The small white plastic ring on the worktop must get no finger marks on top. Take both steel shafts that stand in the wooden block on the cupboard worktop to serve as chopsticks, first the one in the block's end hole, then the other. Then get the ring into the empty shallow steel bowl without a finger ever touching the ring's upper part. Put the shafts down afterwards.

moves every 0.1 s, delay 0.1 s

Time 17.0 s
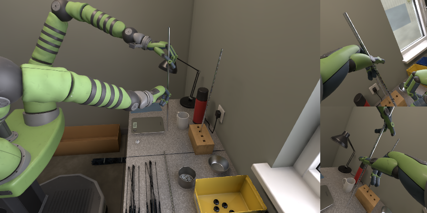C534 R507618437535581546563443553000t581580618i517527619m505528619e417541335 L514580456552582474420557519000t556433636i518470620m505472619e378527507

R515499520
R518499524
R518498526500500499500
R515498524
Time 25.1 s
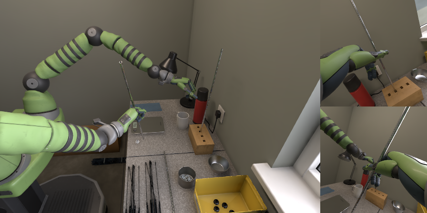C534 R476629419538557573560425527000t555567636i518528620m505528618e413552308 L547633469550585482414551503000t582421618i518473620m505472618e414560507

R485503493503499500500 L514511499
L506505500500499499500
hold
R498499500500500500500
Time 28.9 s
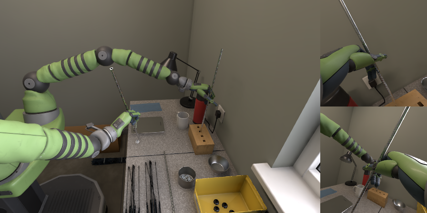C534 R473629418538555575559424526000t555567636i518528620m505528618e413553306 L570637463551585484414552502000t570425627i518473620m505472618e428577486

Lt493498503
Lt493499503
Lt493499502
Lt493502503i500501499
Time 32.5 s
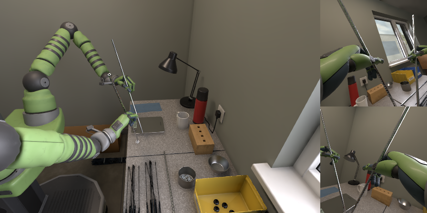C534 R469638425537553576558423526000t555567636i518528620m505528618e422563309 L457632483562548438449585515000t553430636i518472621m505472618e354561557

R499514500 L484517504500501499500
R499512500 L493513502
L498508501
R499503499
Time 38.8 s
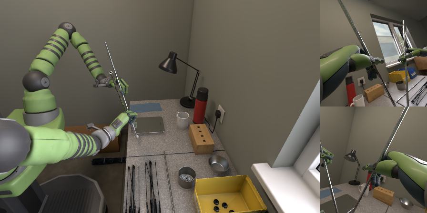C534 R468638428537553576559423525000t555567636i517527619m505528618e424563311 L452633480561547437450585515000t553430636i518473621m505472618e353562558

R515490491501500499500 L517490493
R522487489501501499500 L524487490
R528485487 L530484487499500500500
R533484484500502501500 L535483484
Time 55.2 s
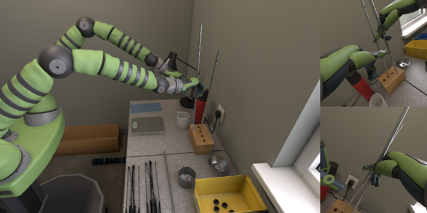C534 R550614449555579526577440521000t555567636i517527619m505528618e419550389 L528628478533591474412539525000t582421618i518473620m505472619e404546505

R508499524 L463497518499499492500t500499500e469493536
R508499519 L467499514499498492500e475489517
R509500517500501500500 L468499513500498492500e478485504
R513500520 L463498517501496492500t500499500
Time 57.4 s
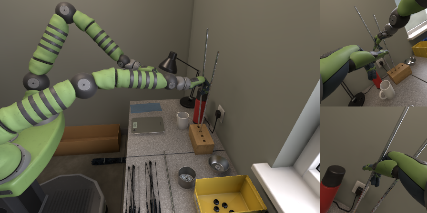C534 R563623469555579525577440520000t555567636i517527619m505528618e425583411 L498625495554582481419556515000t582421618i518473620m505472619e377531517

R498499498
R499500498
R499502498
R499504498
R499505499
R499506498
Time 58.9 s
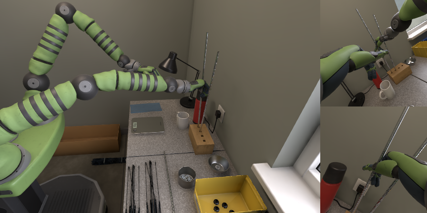C534 R563628469555579525577440520000t555567636i517527619m505528618e426585411 L498625495554582481419556515000t582421618i518473620m505472619e377531517

R499522498
R499525498501501500500
R499524498
R499520498
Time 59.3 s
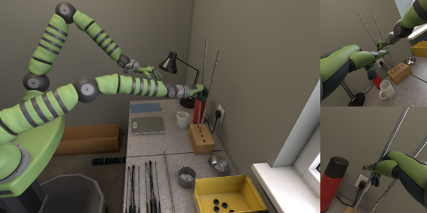C534 R563635469555579525578440519000t555567636i517527619m505528618e426588411 L498625495554582481419556515000t582421618i518473620m505472619e377531517

R499515498
R499509498
R498505499
hold
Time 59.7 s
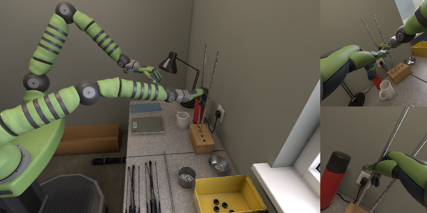C534 R563640469556579525578440519000t555567636i517527619m505528618e427591412 L498625495554582481419556515000t582421618i518473620m505472619e377531517

hold
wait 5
R499499499
hold
hold
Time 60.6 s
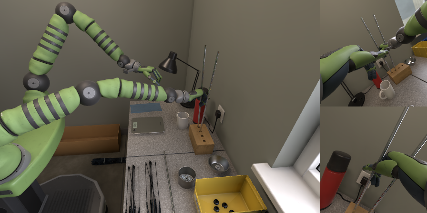C534 R563641469556579525577440519000t555567636i517527619m505528618e427591412 L498625495554582481419556515000t582421618i518473620m505472619e377531517

hold
Rt503507496i501499501
Rt505511493
Rt503515491i501499501
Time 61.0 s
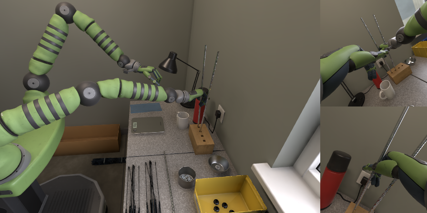C534 R563641469556579525577440519000t556568635i518527619m505528618e427592412 L498625495554582481419556515000t582421618i518473620m505472619e377531517

Rt502515491
Rt503509493i499499499
Rt506501497i499498498
Rt510491500i499498497
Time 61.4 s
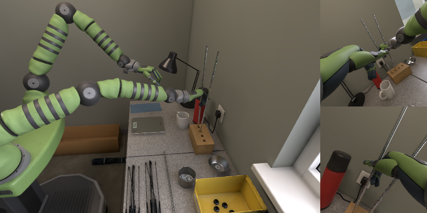C534 R563641469556579525577440519000t563584624i518527620m505528618e427592412 L498625495554582481419556515000t582421618i518473620m505472619e377531517

Rt512489501i499499497
Rt508497498i500501500
Rt505503496
Rt505504495
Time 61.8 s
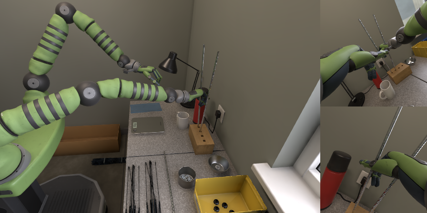C534 R563641469556579525578440519000t575575624i517526618m505528618e427592412 L498625495554582481419556515000t582421618i518473620m505472619e377531517

Rt505503495i500501501
Rt504501497
hold
hold
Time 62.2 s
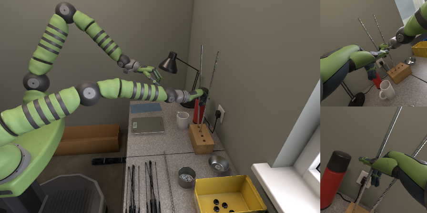C534 R563641469556579525578440519000t581579618i517527619m505528619e427592412 L498625495554582481419556515000t582421618i518473620m505472619e377531517

hold
R498499497
R497499495
R493499491
R487499488
R478499485
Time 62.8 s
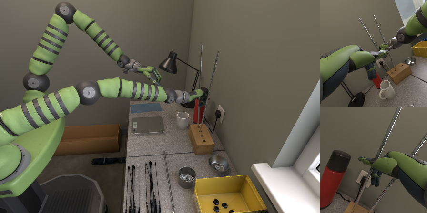C534 R563641468556579525578440519000t582579618i517527619m505528619e427589411 L498625495554582481419556515000t582421618i518473620m505472619e377531517

R469500484e492452483
R462499481e490449481
R458497478e487449480
R457492473e485450478
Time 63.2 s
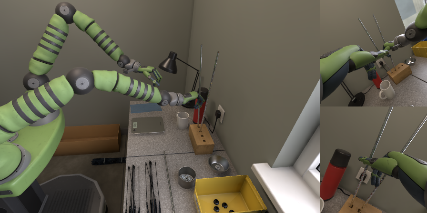C534 R554642463556579525577439518000t582579618i517527619m505528619e425573406 L498625495554582481419556515000t582421618i518473620m505472619e377531517

R458488467e484451475
R459484461e483452470
R460482457e483455468
R464483459e483460468
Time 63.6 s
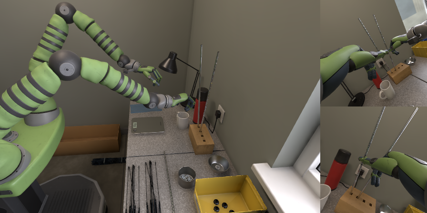C534 R539638452556579525577439519000t582579618i517527619m505528619e419555397 L498625495554582481419556515000t582421618i518473620m505472619e377531517

R469484463e484467472
R477488471e488477478
R484491479e491485485
R491495488e496493492
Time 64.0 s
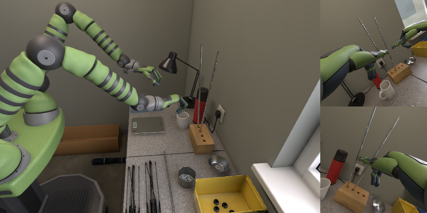C534 R528633440556579525577439519000t582579618i517527619m505528619e413543387 L498625495554582481419556515000t582421618i518473620m505472619e377531517

Re499497497
hold
R499499499
hold
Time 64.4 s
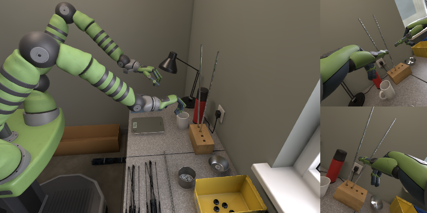C534 R526632437556579525578440519000t582579618i517527619m505528619e412540385 L498625495554582481419556515000t582421618i518473620m505472619e377531517

hold
hold
R500499499
hold
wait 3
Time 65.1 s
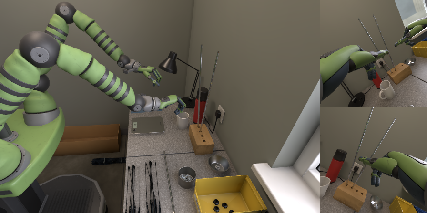C534 R526632437556579525578440519000t582579618i517527619m505528619e412540385 L498625495554582481419556515000t582421618i518473620m505472619e377531517

hold
hold
hold
hold
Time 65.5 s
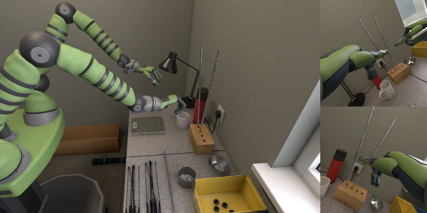C534 R526632437556579525578440519000t582579618i517527619m505528619e412540385 L498625495554582481419556515000t582421618i518473620m505472619e377531517

hold
hold
hold
hold
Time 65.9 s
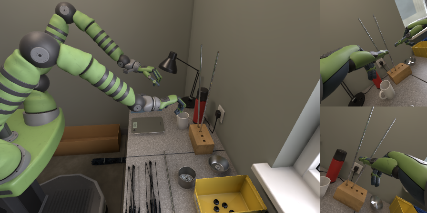C534 R526632437556579525578440519000t582579618i517527619m505528619e412540385 L498625495554582481419556515000t582421618i518473620m505472619e377531517

done
